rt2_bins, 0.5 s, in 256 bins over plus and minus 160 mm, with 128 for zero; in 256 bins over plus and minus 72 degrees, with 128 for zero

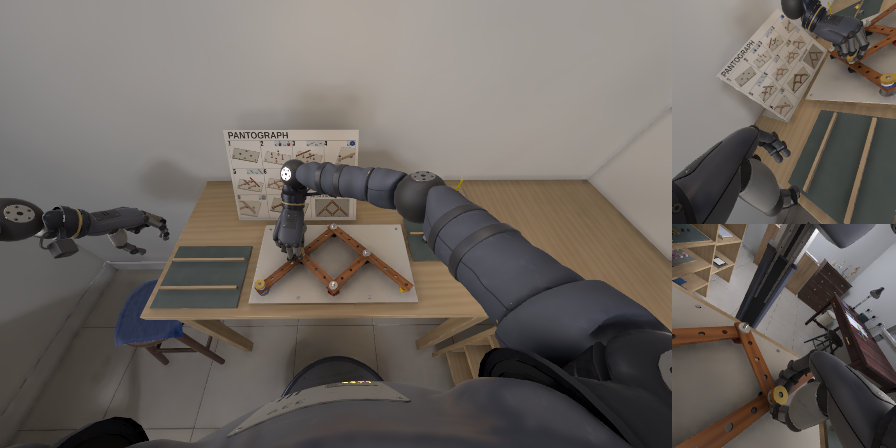R 471 47 72, -1 1 -100, -95 31 1, 21, tips 16 28 125, 24 64 126, 6 64 126, -10 40 66, -21 39 60. L 502 414 151, 0 -1 -100, -74 68 0, 41, tips 15 -19 124, 24 -75 125, 6 -75 125, -10 -40 65, -21 -39 59. Base. Head -9 53. Camera 124 -9 640, 60 -9 -80, -15 -99 0

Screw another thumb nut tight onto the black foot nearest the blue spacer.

0 127 127 128 128 128 37 250 130 149 120 127 117 125 127 118 124 128 128 124 128 129 124 128 128 128 128 128 128 145 128 128 128 128 128 128 128 128 128 128 128 128 128 128 128 128 128 128 128 128
